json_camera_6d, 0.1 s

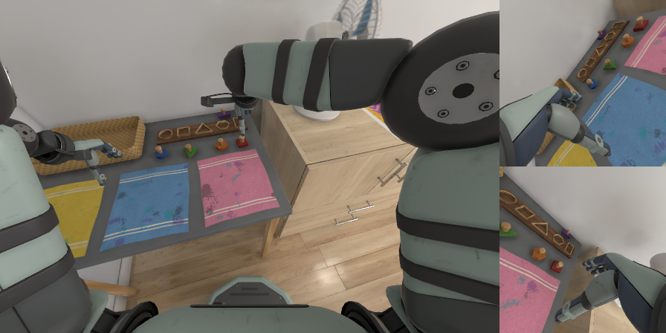R -20 -134 528, 0 62 78, 0 -78 62, 81, tips 13 -10 103, 18 89 104, 3 90 105, -11 90 102. L -376 3 478, 8 67 74, 11 73 -68, 81, tips 13 10 103, 18 -89 104, 3 -89 105, -11 -90 102. Base. Head 0 52. Camera 556, 0 -62 -79
{"right": {"position": [-0.020, -0.134, 0.528], "rotation": [-1.000, 0.001, 0.000, -0.001, -0.784, 0.621], "gripper": 0.081, "thumb": [0.013, -0.010, 0.103], "index": [0.018, 0.089, 0.104], "middle": [0.003, 0.090, 0.105], "ring": [-0.011, 0.090, 0.102]}, "left": {"position": [-0.376, 0.003, 0.478], "rotation": [0.991, -0.133, 0.016, 0.109, 0.729, -0.676], "gripper": 0.081, "thumb": [0.013, 0.010, 0.103], "index": [0.018, -0.089, 0.104], "middle": [0.003, -0.089, 0.105], "ring": [-0.011, -0.090, 0.102]}, "base": [0.000, 0.000, 0.000], "head": [0.000, 0.900]}

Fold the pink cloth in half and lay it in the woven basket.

{"right": {"position": [-0.020, -0.134, 0.528], "rotation": [-1.000, 0.001, 0.000, -0.001, -0.784, 0.620], "gripper": 0.081, "thumb": [0.013, -0.010, 0.103], "index": [0.018, 0.089, 0.104], "middle": [0.003, 0.090, 0.105], "ring": [-0.011, 0.090, 0.102]}, "left": {"position": [-0.354, 0.011, 0.509], "rotation": [0.982, -0.184, 0.040, 0.159, 0.697, -0.699], "gripper": 0.081, "thumb": [0.013, 0.010, 0.103], "index": [0.018, -0.089, 0.104], "middle": [0.003, -0.089, 0.105], "ring": [-0.011, -0.090, 0.102]}, "base": [0.000, 0.000, 0.000], "head": [0.000, 0.900]}
